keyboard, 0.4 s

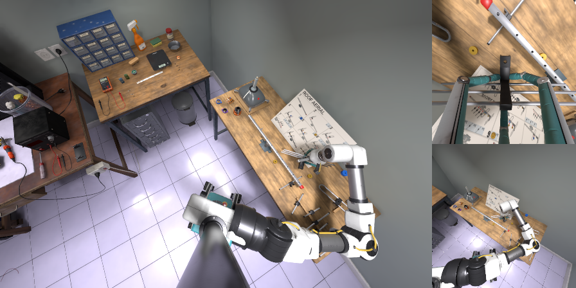R 528 920 251, 6 98 16, -66 -9 75, 19, tips 0 -15 199, 16 11 199, -11 7 198. Base. Camera 1035, -1 93 36, 100 1 0

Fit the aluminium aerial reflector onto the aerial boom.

> a70 r9 w67 q11 x15 index 1 -1 0 middle -1 1 1
